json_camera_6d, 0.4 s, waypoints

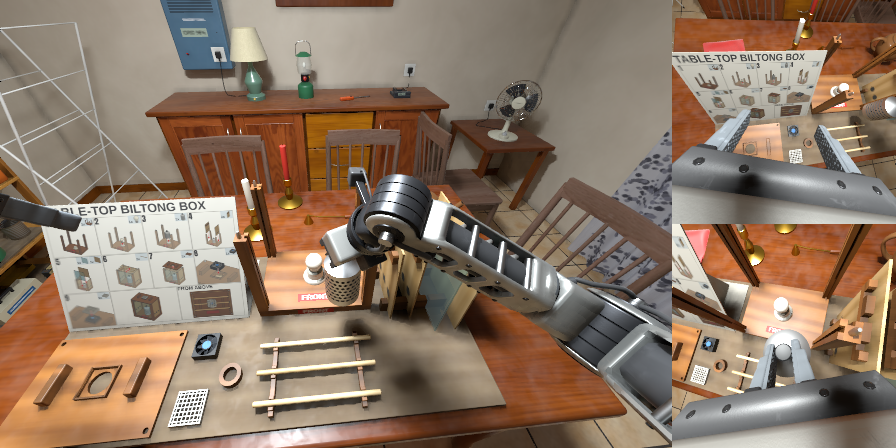R 13 53 470, -26 33 91, 87 -32 37, 21. L -383 -10 326, 12 26 96, 98 14 -17, 90. Base. Camera 610, 0 -76 -65
{"right": {"position": [0.013, 0.053, 0.470], "rotation": [-0.414, -0.888, 0.201, 0.872, -0.322, 0.369], "gripper": 0.021}, "left": {"position": [-0.383, -0.010, 0.326], "rotation": [0.181, -0.955, 0.235, 0.975, 0.144, -0.166], "gripper": 0.090}, "base": [0.000, 0.000, 0.000]}

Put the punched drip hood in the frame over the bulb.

{"right": {"position": [-0.051, -0.022, 0.549], "rotation": [-0.332, -0.915, 0.228, 0.918, -0.258, 0.300], "gripper": 0.000}, "left": {"position": [-0.383, -0.010, 0.326], "rotation": [0.181, -0.955, 0.235, 0.975, 0.144, -0.167], "gripper": 0.090}, "base": [0.000, 0.000, 0.000]}
